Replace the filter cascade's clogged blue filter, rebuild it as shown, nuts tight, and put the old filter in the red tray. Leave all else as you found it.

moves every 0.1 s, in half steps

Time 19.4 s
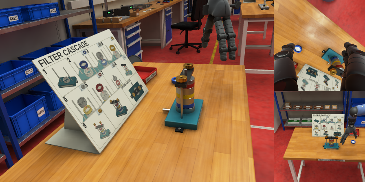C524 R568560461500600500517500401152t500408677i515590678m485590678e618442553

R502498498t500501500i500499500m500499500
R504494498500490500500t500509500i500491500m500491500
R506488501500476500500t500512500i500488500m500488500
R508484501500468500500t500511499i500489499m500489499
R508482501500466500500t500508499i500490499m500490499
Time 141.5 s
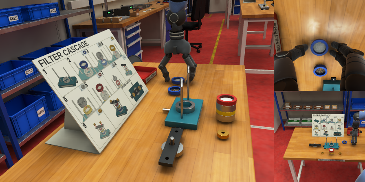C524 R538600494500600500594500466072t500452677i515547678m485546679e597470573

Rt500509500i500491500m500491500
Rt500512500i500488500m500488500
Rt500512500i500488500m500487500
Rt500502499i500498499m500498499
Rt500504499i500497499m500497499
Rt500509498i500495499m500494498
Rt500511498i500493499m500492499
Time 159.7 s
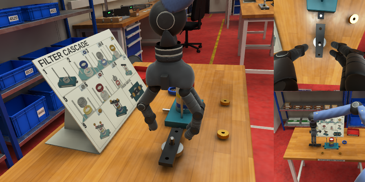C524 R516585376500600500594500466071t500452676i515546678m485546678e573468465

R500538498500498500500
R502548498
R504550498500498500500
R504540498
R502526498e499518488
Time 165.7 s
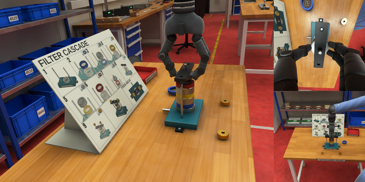C524 R533567423501600500594500466049t500464676i515536678m485535678e581446515

R502506498
R502506498
R502506498
R502506498
R502506498
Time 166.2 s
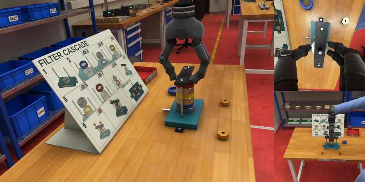C524 R533570423500600500594500466049t500464676i515536678m485535678e580447515

R504504498
R504500498
hold
R502498498
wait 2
R502500498500498500500t500507499i500494499m500495499
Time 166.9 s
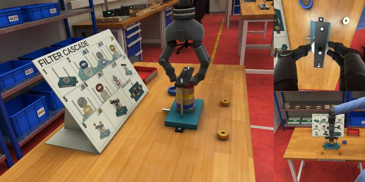C524 R533571423500600500594500466049t500464676i515536678m485535678e579448515

R502498498500496500500t500499500i500499500m500499500
R502498498500500500500t500498500i500501500m500502500
R502496498t500498500i500503500m500503500
R502484498500502502500t500497500i500504500m500504500
R502470498t500494500i500506500m500506500
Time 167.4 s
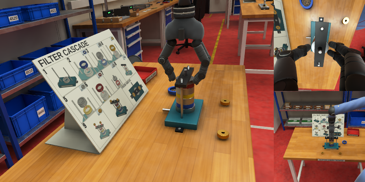C524 R533570423500600500594500467055t500461677i515539678m485538678e580448515

R504450498t500495500i500504500m500504500e510474499
R504438498m500503500e514466499
R510440501500496500500e514472503
R520454504500492500500e513478509
R539472512500480500500e514482522
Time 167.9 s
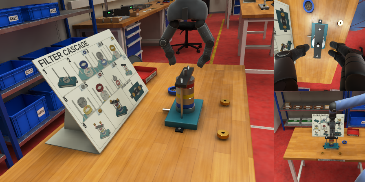C524 R536556424499600500596501471064t500456677i515542678m485542678e584439517

R558490518500468500500e515486532
R582498525500456498500e518486542
R596504528500448498500e519488546
R601512531500440500500e519492548
R599528531500434498500e514500542
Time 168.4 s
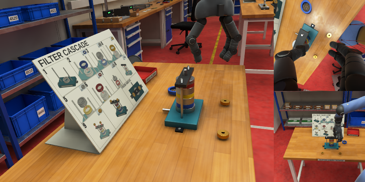C524 R559558432499600500598501517064t500456677i515542678m485542678e589435529

R584552525500430498500e501514528
R562574519500428498500e489528513
R539588510500434498500e478542498
R520588504500444498500e475546491
R510580501500454500500e475544487
